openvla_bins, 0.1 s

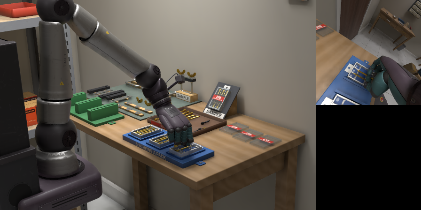R 72 125 1526, 10 90 43, 62 28 -73, 0, tips 18 38 106, 19 53 108, 7 45 64, -10 42 57, -22 41 52. Base. Camera 653, -4 -95 -32

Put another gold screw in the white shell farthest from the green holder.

131 131 126 126 128 128 0 128 128 128 128 128 128 128 128 128 128 128 128 128 128 128 128 128 128
